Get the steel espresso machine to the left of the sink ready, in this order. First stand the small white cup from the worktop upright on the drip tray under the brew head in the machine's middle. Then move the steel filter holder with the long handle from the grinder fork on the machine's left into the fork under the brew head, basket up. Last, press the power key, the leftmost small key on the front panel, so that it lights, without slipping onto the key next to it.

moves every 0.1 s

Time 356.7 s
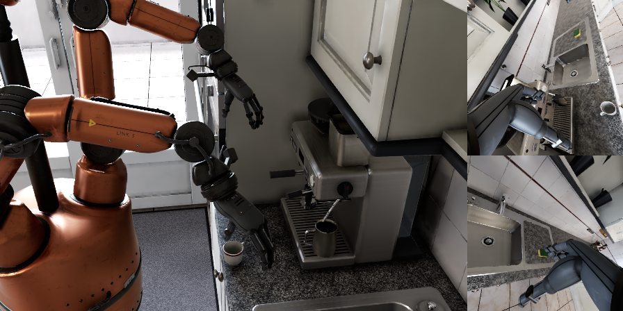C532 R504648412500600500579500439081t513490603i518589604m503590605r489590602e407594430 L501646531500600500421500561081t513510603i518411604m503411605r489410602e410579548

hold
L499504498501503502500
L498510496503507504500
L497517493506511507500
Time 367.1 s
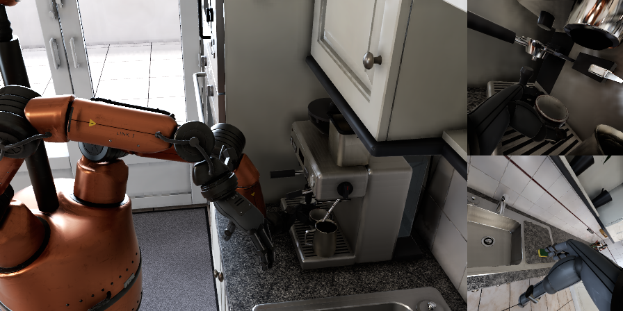C532 R504648412500600500579500439081t513490603i518589604m503590605r489590602e407594430 L561729531595531493492500400060t513498604i518425606m504426605r490428602e491647496

Lt500502500
L498499500i500499500m500499500
L488499501
L476498502
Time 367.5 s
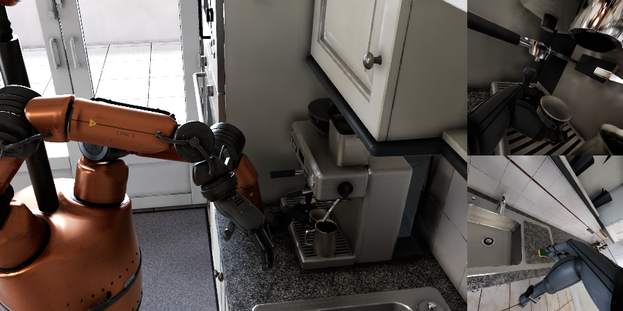C532 R504648412500600500579500439081t513490603i518589604m503590605r489590602e407594430 L558729531595531493493500400066t513500604i518421606m504421605r490421602e490647495

L469496501497499499500e498489499
L467494498493496498500
L469493494488492496500
L472492491484489494500
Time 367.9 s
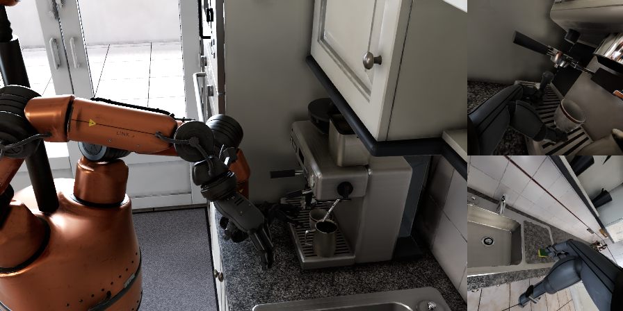C532 R504648413500600500579500439081t513490603i518589604m503590605r489590602e407594430 L544726530597526497501486401066t513500604i518421606m504421605r490421602e489641494

L471490489481488493500
L471490488479487493500
L474491489481488494500
L478492491484490495500
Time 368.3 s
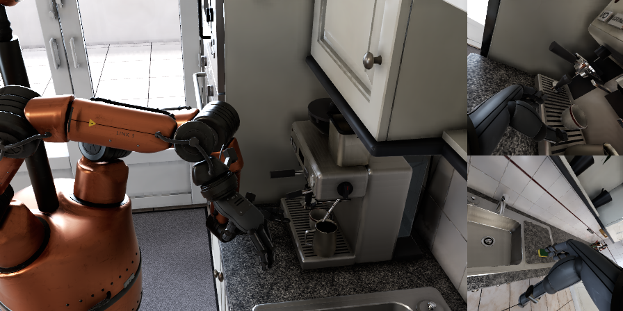C532 R504648412500600500579500439081t513490603i518589604m503590605r489590602e407594430 L532722525598517509515458411066t513500604i518421606m504421605r490421602e487632495

L484494493488493496500
L489496495492495497500
L494498498496497499500
hold
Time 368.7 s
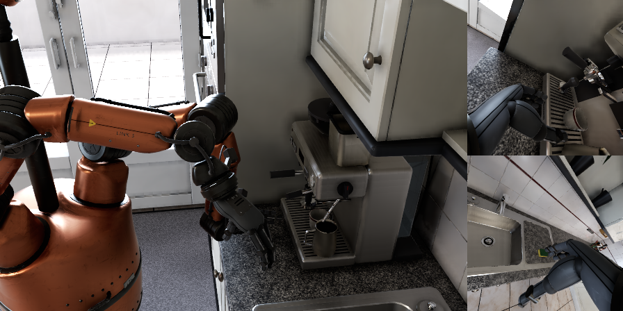C532 R504648412500600500579500439081t513490603i518589604m503590605r489590602e407594430 L528721524598515514519448417066t513500604i518421606m504421605r490421602e486628496

hold
hold
L499500502500499500500
L497502507499497502500
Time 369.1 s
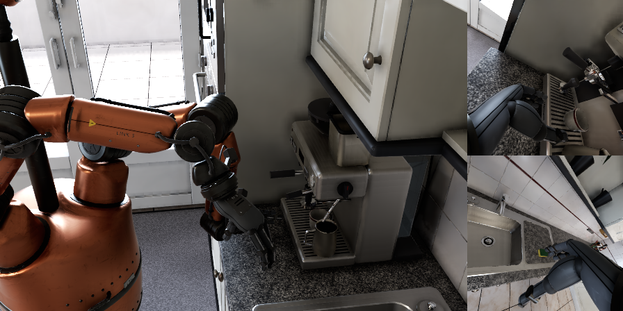C532 R504648412500600500579500439081t513490603i518589604m503590605r489590602e407594430 L528721524598515515521448417066t513500604i518421606m504421605r490421602e486628496

L493504514499494504500e500497502
L488506522498490506500e499496500
L483507527496486507500e498494500
L479507531493483508500e497492502
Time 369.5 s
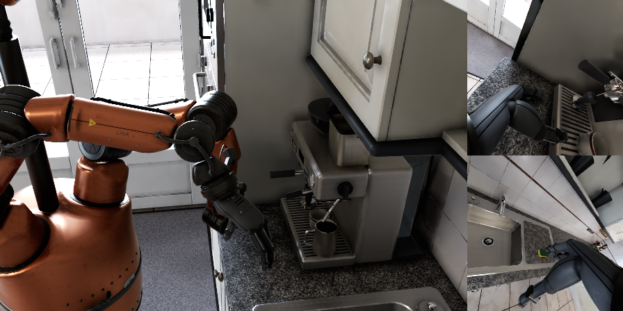C532 R504648412500600500579500439081t513490603i518589604m503590605r489590602e407594430 L523724533593524527536447423066t513500604i518421606m504421605r490421602e485626497

L474507534491480508500e496491502
L470507533489477507500e496490502
L468507529486474505500e496490502
L468506524484473502500e495488503
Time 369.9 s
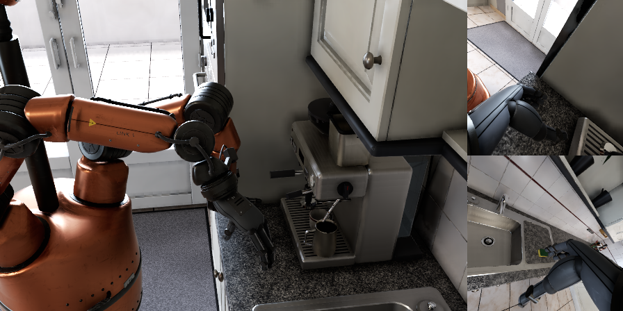C532 R504648412500600500579500439081t513490603i518589604m503590605r489590602e407594430 L508728549574541554566440456066t513500604i518421606m504421605r490421602e484622498

L471505518481472499500e495488503
L475504511479471495500e494487503
L484502504477472491500e494487504
L492500500477474487500e494487505
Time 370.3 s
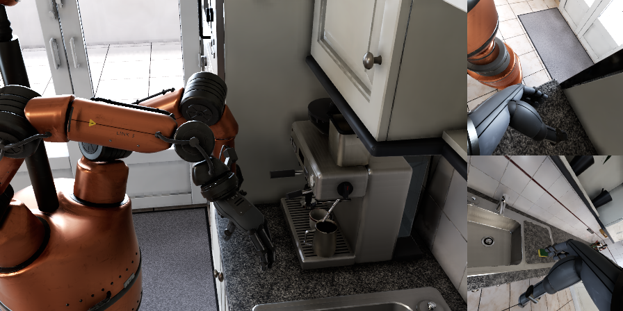C532 R504648412500600500579500439081t513490603i518589604m503590605r489590602e407594430 L498730554555554564569428501066t513500604i518421606m504421605r490421602e481616499

L503496497477475482500e494487506
L512492497478478479500e494488506
L519486498480480477500e493488506
L525481500482483476500
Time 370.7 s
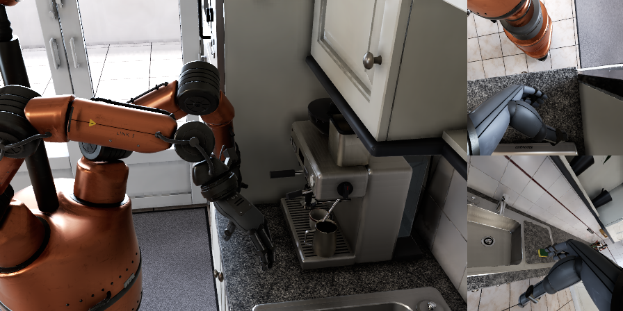C532 R504648412500600500579500439081t513490603i518589604m503590605r489590602e407594430 L504725553551559563531419550066t513500604i518421606m504421605r490421602e478611501

L527477503485486475500
L526475506488488476500e495493501
L524474507490490478500e495493501
L519476507493493481500e496494502
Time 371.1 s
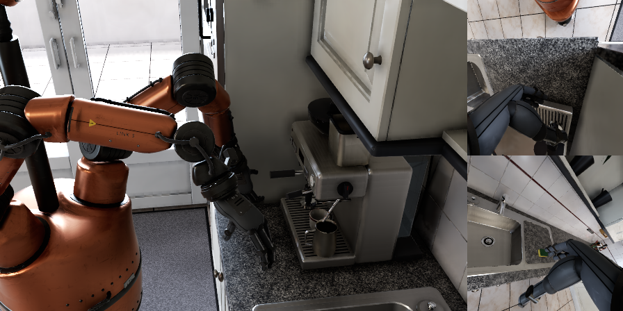C532 R504648412500600500579500439081t513490603i518589604m503590605r489590602e407594430 L515714555559551563494425566066t513500604i518421606m504421605r490421602e475607503

L515479507495495485500e497496501
L511484506497496489500e498497500
L505491503499498494500e499499500
hold
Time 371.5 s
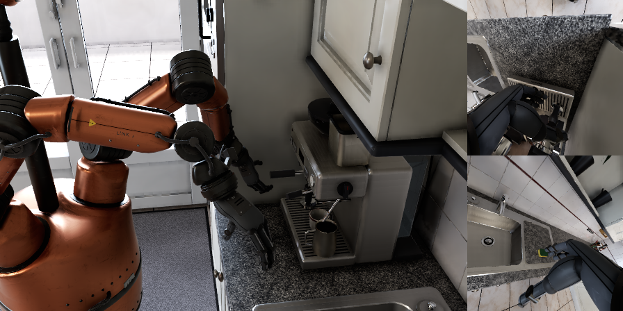C532 R504648412500600500579500439081t513490603i518589604m503590605r489590602e407594430 L519708557562545564481430568066t513500604i518421606m504421605r490421602e474605503

L500499500
L500500500
hold
L501500501t500494500i500505500m500506500r499506500
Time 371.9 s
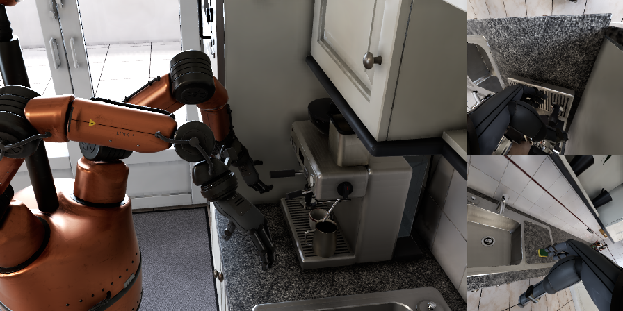C532 R504648412500600500579500439081t513490603i518589604m503590605r489590602e407594430 L519708557563545564481429568066t513500604i518421606m504422605r490421602e474605503

L511502505t500488500i500511500m500512500r499512500
L522504509i500511500
L527505512t500497500i499500500m500501500r500504500
L528505512t500491499i500503499m500502499r500502500
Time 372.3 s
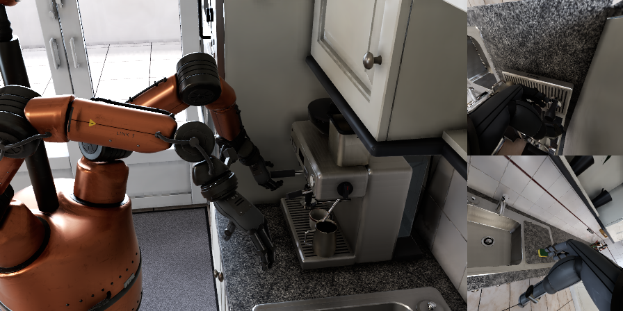C532 R504648412500600500579500439081t513490603i518589604m503590605r489590602e407594430 L529710561563545564481429568047t513490605i517430606m504431605r489432602e478608507

L525503508t500498500m500502500
L521501505t500492499i500507499m500504499
L518501503t500502500i500501500m500501500
L516501502
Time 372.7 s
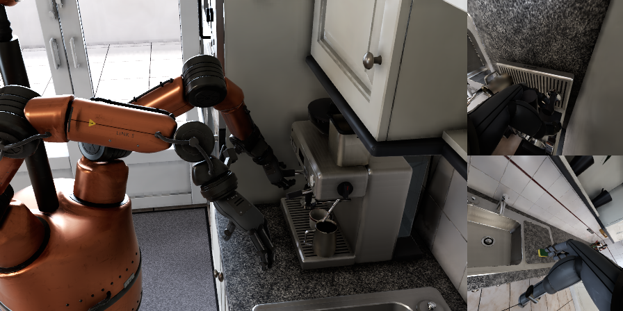C532 R504648412500600500579500439081t513490603i518589604m503590605r489590602e407594430 L538711564563545564481429568038t513485604i518435605m504434605r489433602e481611511

L510500501
hold
hold
hold
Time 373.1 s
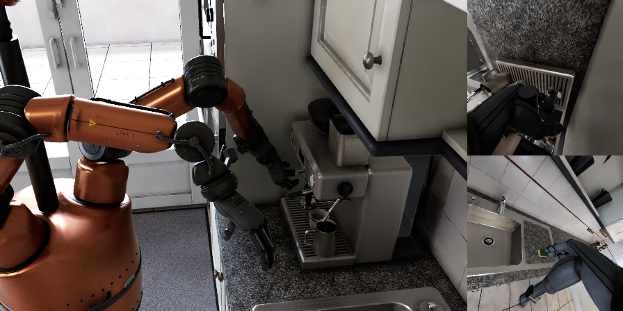C532 R504648412500600500579500439081t513490603i518589604m503590605r489590602e407594430 L540711564563545564481429568041t513488604i518434605m504434605r489433602e481611511

hold
Lt500495500i500505500m500504500r500505500
hold
Li500505500m500504500r500505500
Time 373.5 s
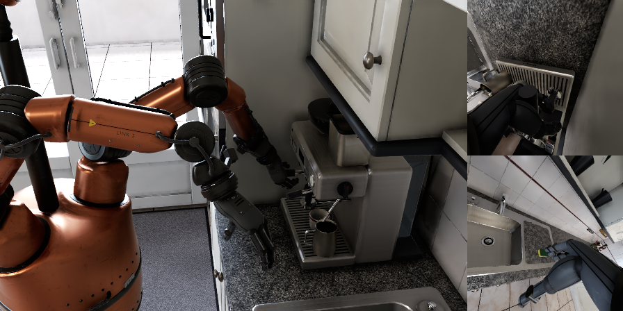C532 R504648412500600500579500439081t513490603i518589604m503590605r489590602e407594430 L540711564563545564481429568034t513484604i518438605m504437605r489437602e481611511

Lt500496500i500504500m500504500r500505500
Li500504500m500504500r500506500
Lt500497500i500504500m500504500r500505500
Lt500497500i500504500m500504500r500506500
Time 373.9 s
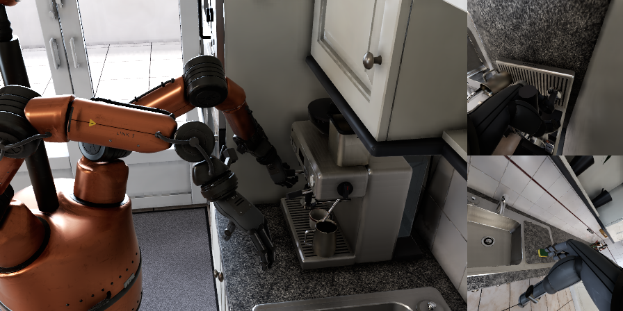C532 R504648412500600500579500439081t513490603i518589604m503590605r489590602e407594430 L540711564563545564481429568026t513480604i518443605m504442605r489443602e481611511

Lt500496500i500504500m500504500r500506500
Lt500496500i500504500m500504500r500506500
Lt500496500i500504500m500504500r500506500
Lt500496500i500504500m500504500r500506500
